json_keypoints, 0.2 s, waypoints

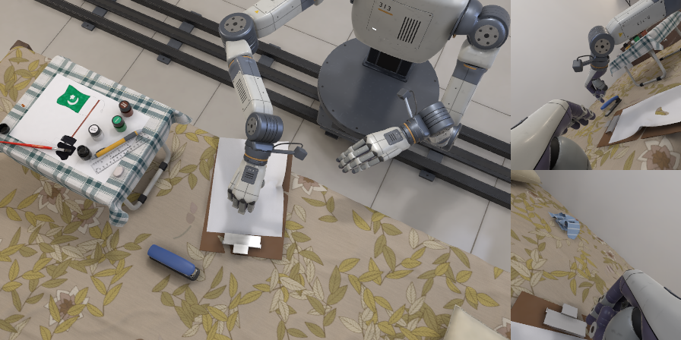R 771 -132 650, 26 3 -97, 96 12 26, 0, tips 21 44 80, 17 47 124, 6 44 75, -10 40 66, -22 39 60. L 526 57 663, 44 -37 -82, -63 52 -57, 96, tips 15 12 123, 21 -106 124, 4 -107 126, -13 -107 121, -27 -101 104. Camera 1127 91 1876, -34 -20 -92, -46 89 -2
{"right": {"points": [740.3, -136.5, 766.1, 761.9, -133.5, 647.6, 781.0, -131.2, 652.9], "thumb": [20.8, 43.8, 80.5], "index": [17.5, 47.2, 124.3], "middle": [5.8, 43.7, 74.8], "ring": [-10.2, 40.2, 66.4], "little": [-22.4, 38.6, 60.0]}, "left": {"points": [473.7, 101.2, 760.8, 489.8, 87.0, 629.2, 563.1, 26.7, 695.8], "thumb": [14.9, 11.8, 123.1], "index": [21.2, -106.1, 124.0], "middle": [3.5, -106.6, 125.7], "ring": [-12.6, -107.2, 121.5], "little": [-27.2, -100.9, 104.1]}}

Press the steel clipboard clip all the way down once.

{"right": {"points": [700.2, -142.5, 787.3, 720.8, -139.4, 668.7, 740.0, -136.9, 673.8], "thumb": [21.1, 44.1, 79.8], "index": [17.4, 48.2, 124.3], "middle": [5.7, 43.7, 74.7], "ring": [-10.1, 40.0, 66.8], "little": [-22.2, 38.7, 60.1]}, "left": {"points": [473.5, 101.1, 760.5, 489.7, 87.1, 629.0, 563.0, 26.8, 695.4], "thumb": [15.1, 11.6, 123.5], "index": [21.1, -106.2, 124.5], "middle": [3.6, -106.4, 125.8], "ring": [-12.5, -106.4, 121.4], "little": [-27.9, -104.1, 101.8]}}
